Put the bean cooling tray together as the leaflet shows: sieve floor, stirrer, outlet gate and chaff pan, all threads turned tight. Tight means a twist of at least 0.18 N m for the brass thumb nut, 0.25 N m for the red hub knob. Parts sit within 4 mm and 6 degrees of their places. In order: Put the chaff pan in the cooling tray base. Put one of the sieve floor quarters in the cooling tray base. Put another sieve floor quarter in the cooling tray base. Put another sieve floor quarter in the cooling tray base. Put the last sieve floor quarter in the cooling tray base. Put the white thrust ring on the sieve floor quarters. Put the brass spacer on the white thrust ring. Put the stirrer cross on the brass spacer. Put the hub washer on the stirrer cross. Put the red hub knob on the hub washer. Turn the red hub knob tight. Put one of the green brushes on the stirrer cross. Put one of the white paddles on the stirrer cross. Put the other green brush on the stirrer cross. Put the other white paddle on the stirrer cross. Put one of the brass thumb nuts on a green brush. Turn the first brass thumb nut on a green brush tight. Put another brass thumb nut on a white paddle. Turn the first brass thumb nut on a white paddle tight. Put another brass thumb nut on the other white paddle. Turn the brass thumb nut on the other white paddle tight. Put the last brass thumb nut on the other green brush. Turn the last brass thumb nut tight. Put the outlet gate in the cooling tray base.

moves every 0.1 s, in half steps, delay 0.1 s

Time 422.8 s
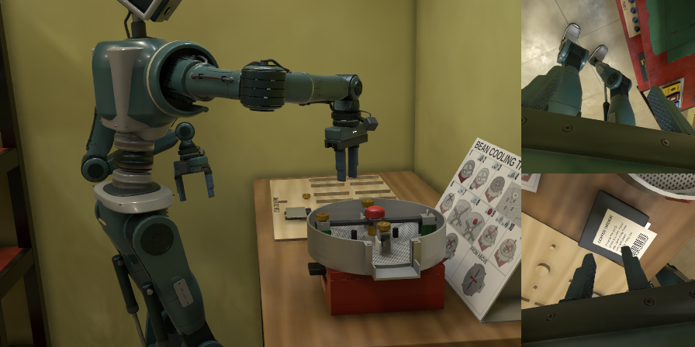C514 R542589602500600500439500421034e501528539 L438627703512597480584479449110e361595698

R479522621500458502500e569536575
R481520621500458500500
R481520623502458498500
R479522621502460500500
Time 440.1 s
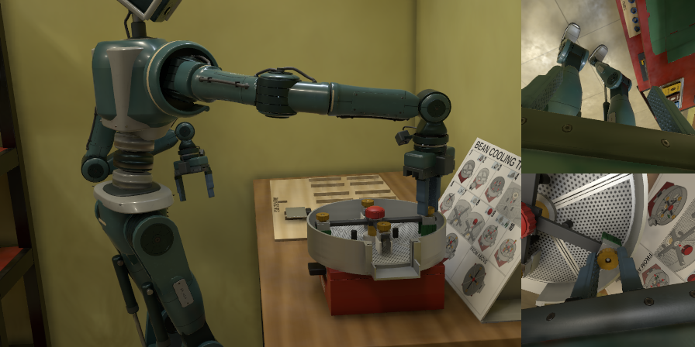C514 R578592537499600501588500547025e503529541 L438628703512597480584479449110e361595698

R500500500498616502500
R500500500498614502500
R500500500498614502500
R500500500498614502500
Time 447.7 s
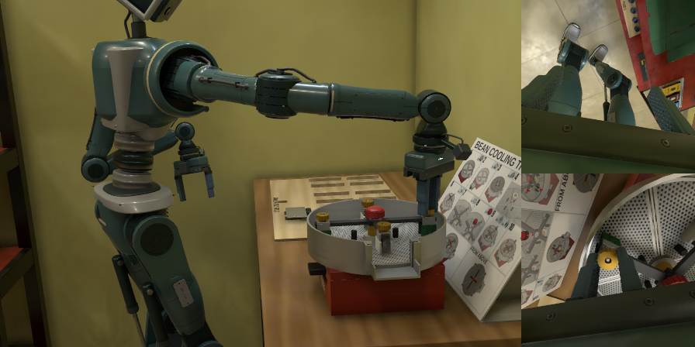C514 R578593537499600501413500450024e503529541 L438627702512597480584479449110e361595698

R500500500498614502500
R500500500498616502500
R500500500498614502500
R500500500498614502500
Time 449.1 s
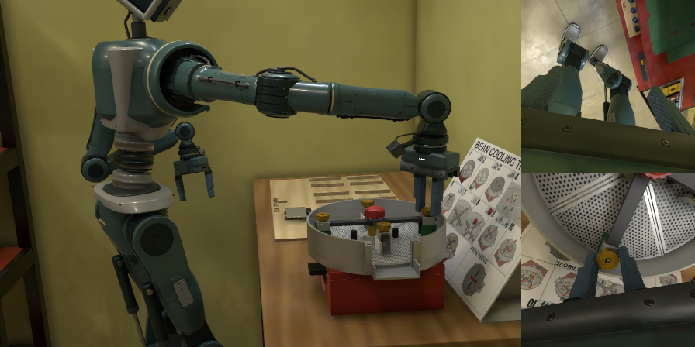C514 R578593537499600501440498580033e504529541 L438628703512597480584479449110e361595698

hold
R500500500500492500500
R500500500500454500500
R500500500502412500500
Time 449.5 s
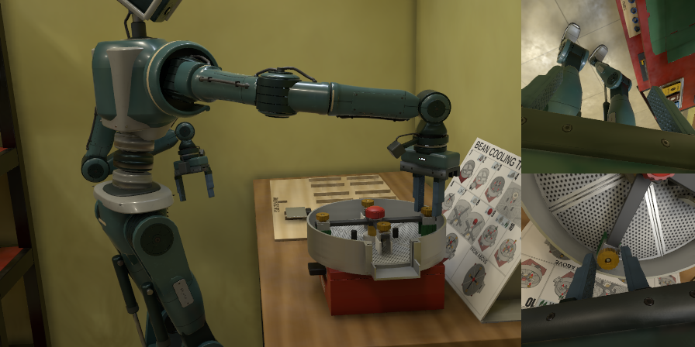C514 R578593537499600501430499572033e504529541 L438628703512597480584479449110e361595698

R500500500502390500500
R500502500502386500500
R500502500502386500500
R500500500502386500500
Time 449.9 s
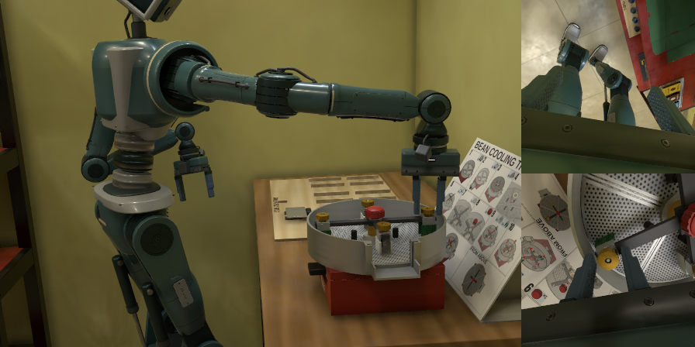C514 R578593537498600501401499488033e504529541 L438628703512597480584479449110e361595698

R500500500502386500500
R500500500502386500500
R500500500502386498500
R500500500502386498500
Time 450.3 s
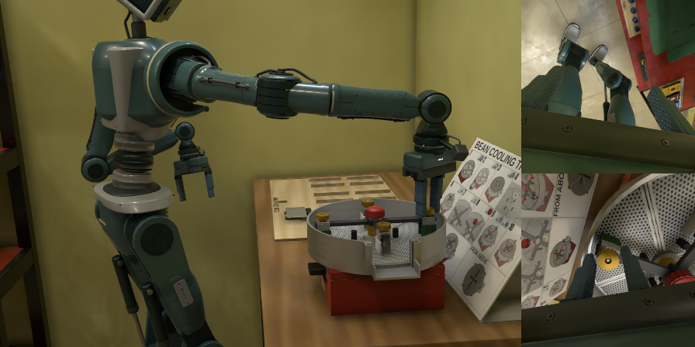C514 R578593537499600501433500426033e504529541 L438628703512597480584479449110e361595698

R500500500502386500500
R500500500502386500500
R500500500502386500500
R500500500502384500500
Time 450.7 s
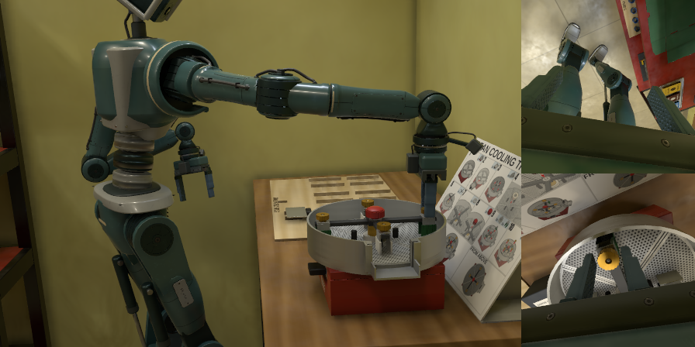C514 R578593537498600501520501402033e504529541 L438628703512597480584479449110e361595698

R500500500502386500500
R500500500502386500500e500492498
R500500500502386498500
R500498500502384498500
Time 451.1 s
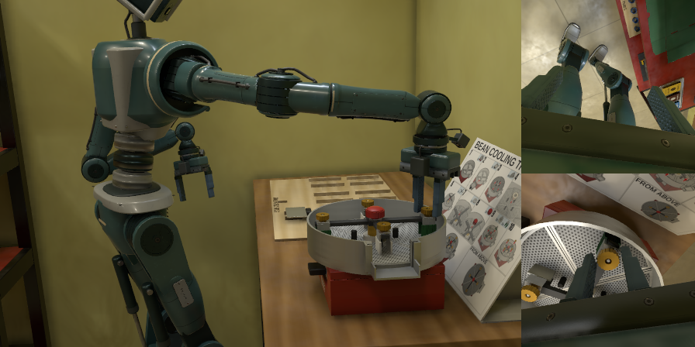C514 R578593537499600501586501449033e504528541 L438628703512597480584479449110e361595698

R500500500502386500500
R500500500502386500500
R500500500502386500500
R500500500502386500500
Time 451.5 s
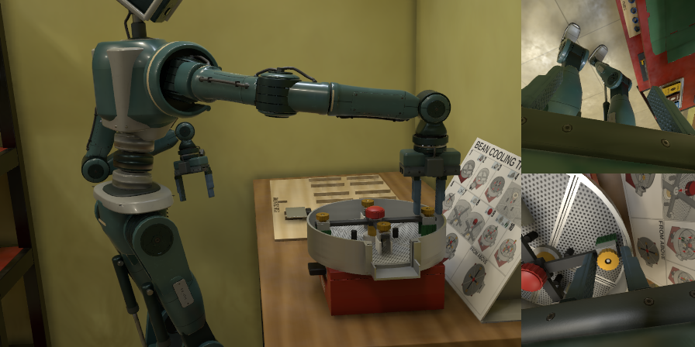C514 R578593537499600501598501519033e503528541 L438628703512597480584479449110e361595698

R500500500502386500500
R500500500502394500481
R500500500500432500500
R500500500500474500500
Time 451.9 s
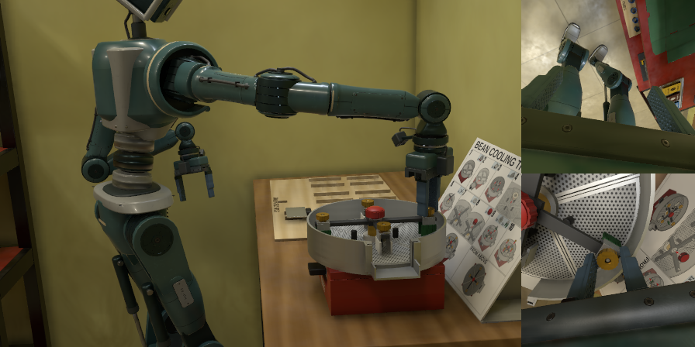C514 R578593537499600501563500578026e504529541 L438628703512597480584479449110e361595698

hold
R500500500500508500500
R500500500500550500500
R500500500498596500500
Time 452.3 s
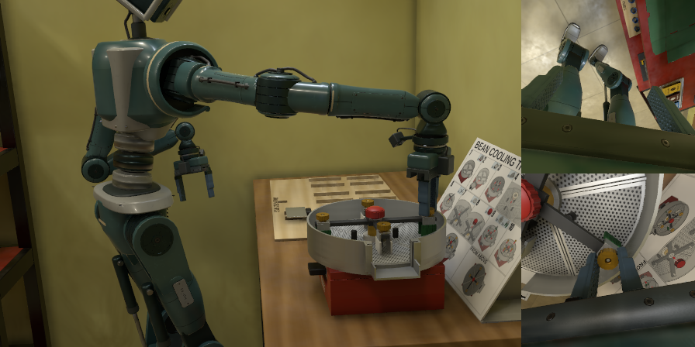C514 R578593537499600501578500563025e504529541 L438628703512597480584479449110e361595698

R500500500498618500500
R500500500498622502500
R500500500498622502500
R500500500498624502500
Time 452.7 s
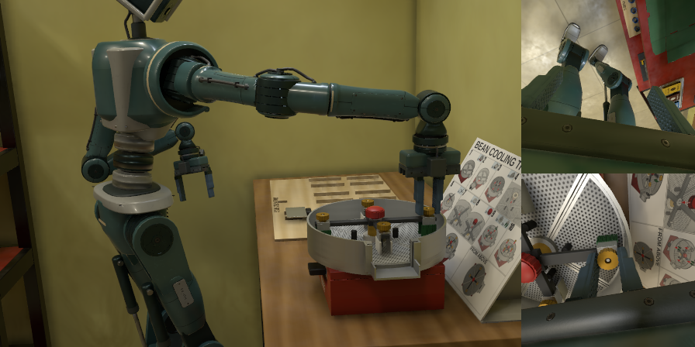C514 R578593537499600502600501491025e503529541 L438628703512597480584479449110e361595698

R500500500498624502500
R500500500496622502500
R500500500496622502500
R500500500498622500500
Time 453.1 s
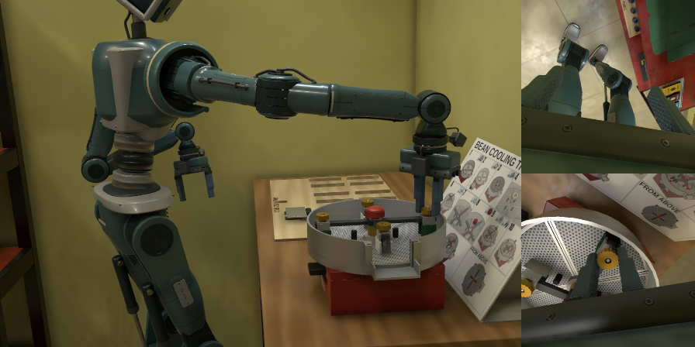C514 R578593537499600501546502411025e504529541 L438628703512597480584479449110e361595698

R500500500498622500500e500490498
R500500500498622500500
R500500500498624500500
R500500500496624500500
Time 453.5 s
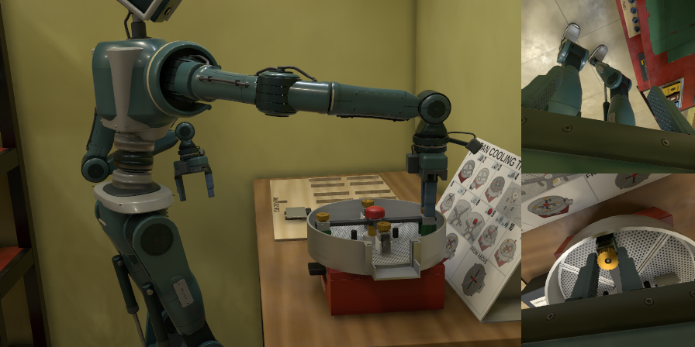C514 R578593537499600502470501405025e504528541 L438628703512597480584479449110e361595698

R500500500496622502500
R500500500498622502500
R500500500498624502500
R500500500496616502500
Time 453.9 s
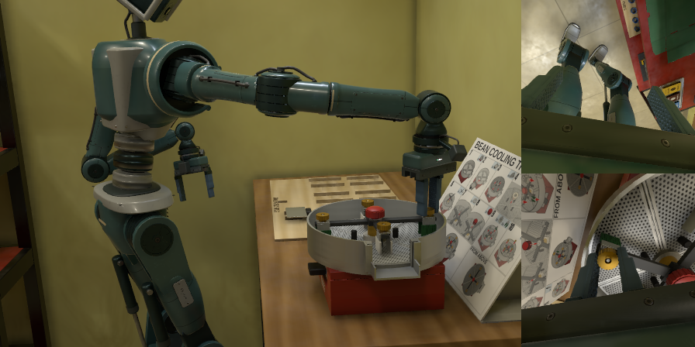C514 R578593537499600502403500474025e504528541 L438628703512597480584479449110e361595698

R500500500496582502500
R500500500498546502500
R500500500500526500500
R500500500500522500500
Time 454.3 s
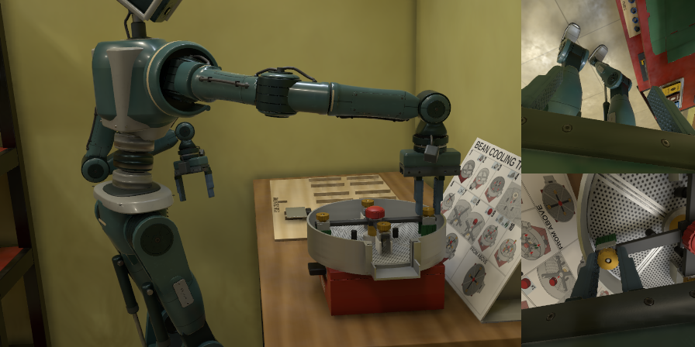C514 R578593537499600501400499507025e504528541 L438628703512597480584479449110e361595698

R500500500500522500500
R500500500500524500500
R500500500500524502500
R500500500500522502500
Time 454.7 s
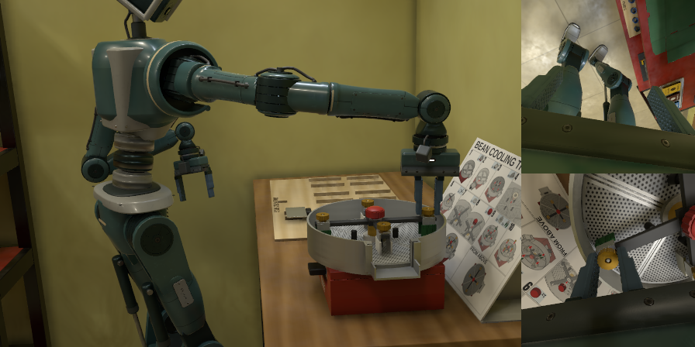C514 R578593537499600501402499521025e504528541 L438628703512597480584479449110e361595698

R500500500498516500500
R500500500498512500500
R500500500500508500500
R500500500500508500500
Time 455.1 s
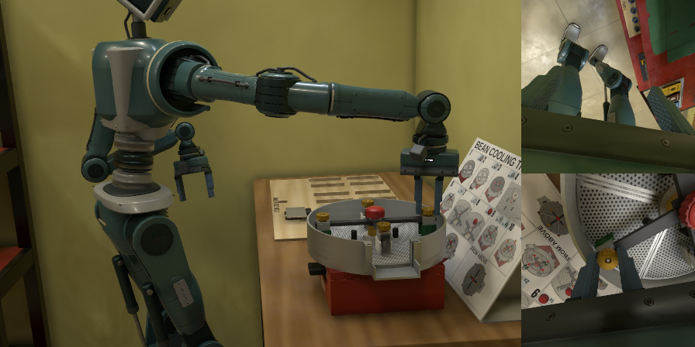C514 R578593537499600501405499530025e504528541 L438628703512597480584479449110e361595698

R500500500500508500500
R500500500500508500500
R500500500500514502500
R500500500500520502500
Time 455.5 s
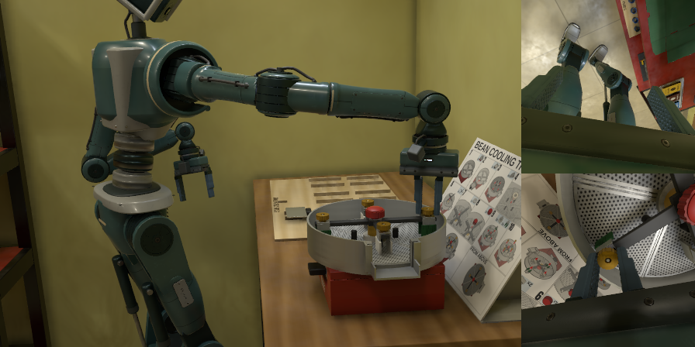C514 R578593537499600501408498539025e504529541 L438628703512597480584479449110e361595698

R500500500500522500500
R500500500500522500500
R500500500500518500500
R500500500500512500500
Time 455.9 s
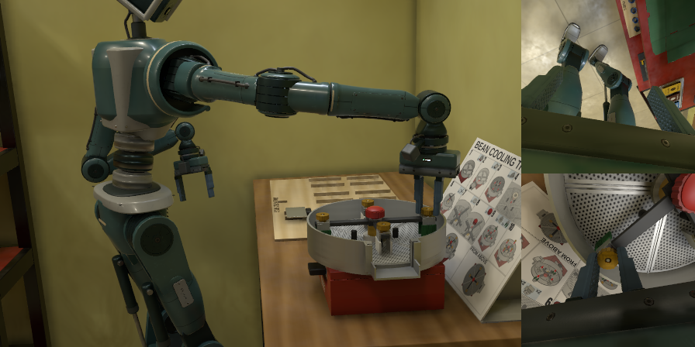C514 R578593537499600501413499550025e504529541 L438628703512597480584479449110e361595698

R500500500500510500500
R500500500500510500500
R500500500500496500500
hold
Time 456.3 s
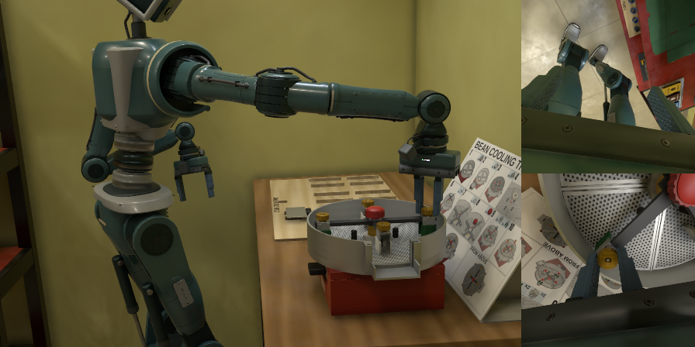C514 R578593537499600501415499552025e503529541 L438628703512597480584479449110e361595698

hold
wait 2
R500500500500498500510
hold
hold
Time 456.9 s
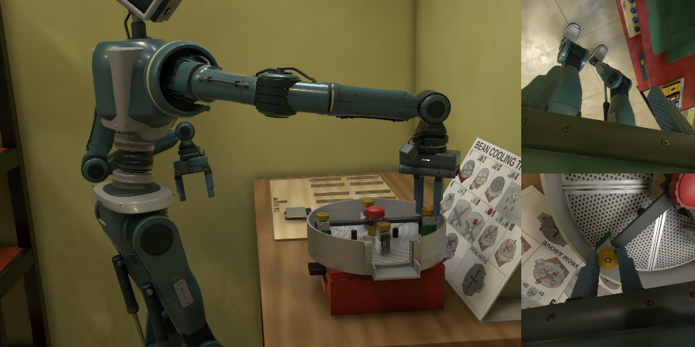C514 R578593537499600501414499551034e503529541 L438628703512597480584479449110e361595698

R500500500500500500500
hold
hold
R500476502500496498500
R497454510502488498504
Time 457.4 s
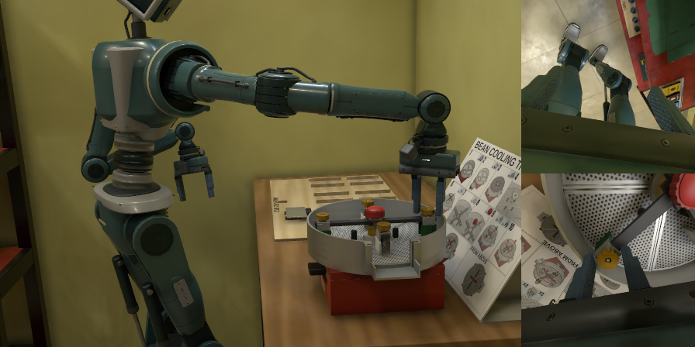C514 R578590537500600501413500549034e503528540 L438628702512597480584479449110e361595698

R483448544508466495500
R469458584511446495505
R456478610514438496500
R451498622514440498503
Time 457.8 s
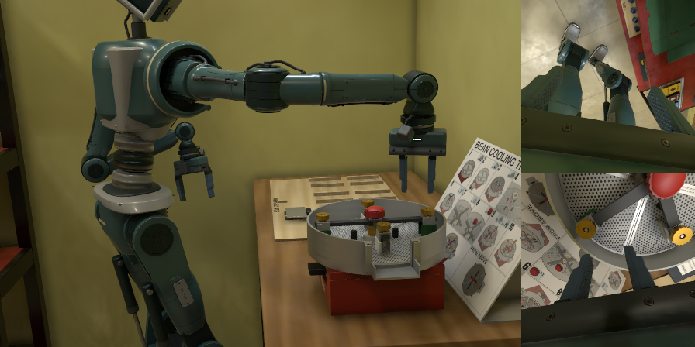C514 R572582552502600508402500519042e497524535 L438628703512597480584479449110e361595698

R448512629514440500500
R448516630514442502503
R448518629515444504500
R448518629515444504503
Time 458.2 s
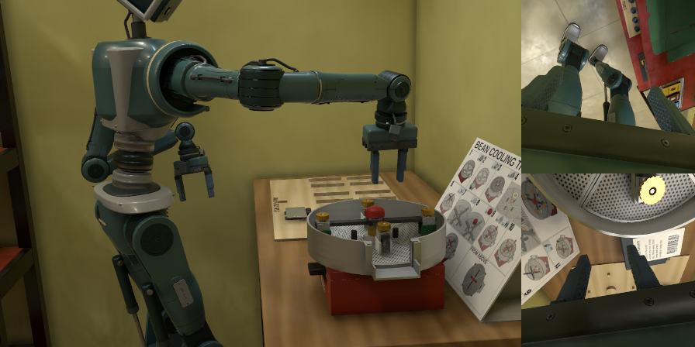C514 R561585579496599517403500477048e496524535 L438628703512597480584479449110e361595698

R446520627515442504500
R445522625513442507503
R447526623511444509500
R447530621511444509503e550526551
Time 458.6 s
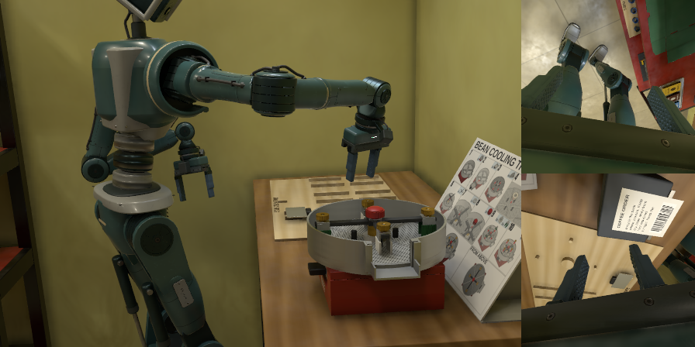C514 R548591608482596521423499436057e504530541 L438627703512597480584479449110e361595698

R445532619511444509500
R446532617509444511503
R444536617507444511500
R448538616507446511503
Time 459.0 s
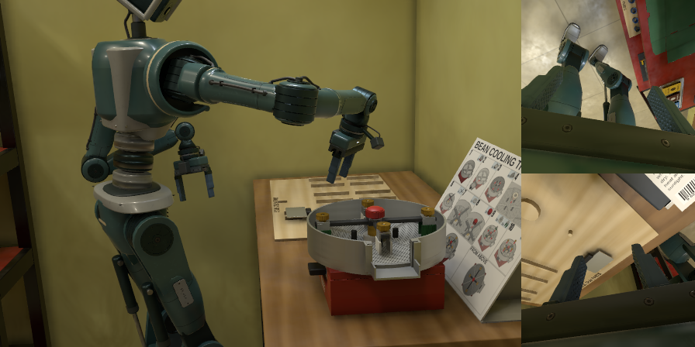C514 R538597630468593517451500413060e515537557 L438628703512597480584479449110e361595698

R450538612505446511500
R450540608503446512503
R456546595503452510500
R463554581501460510500
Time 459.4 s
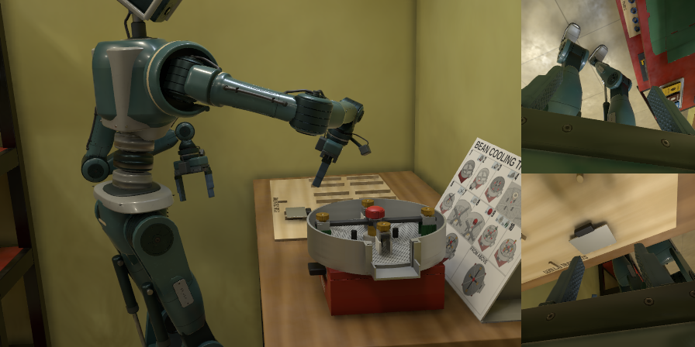C514 R527605652456590505488500401066e523546580 L438628703512597480584479449110e361595698

R475556551501474506500
R487550526500488502500
R497532508500496500500
hold
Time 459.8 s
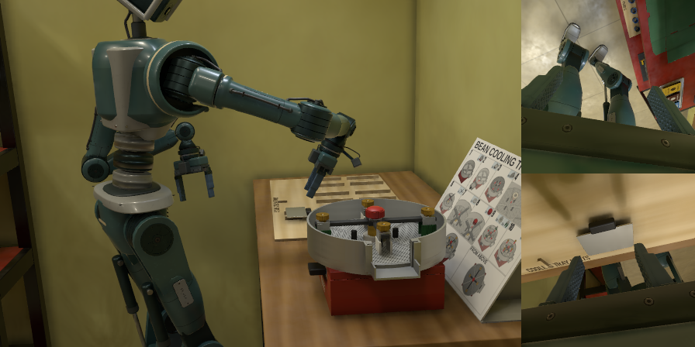C514 R524615659453588499501499400066e523551591 L438628702512597480584479449110e361595698

hold
hold
R500504500501500510496
R500512502500500522487
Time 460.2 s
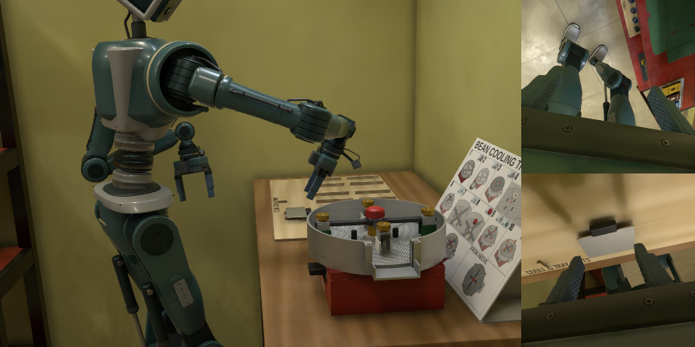C514 R524616659449586499501500400060e523552592 L438627702512597480584479449110e361595698

R502522502500500534500
R502530502500500540496
R502536500501500530500
R500540500500500516500
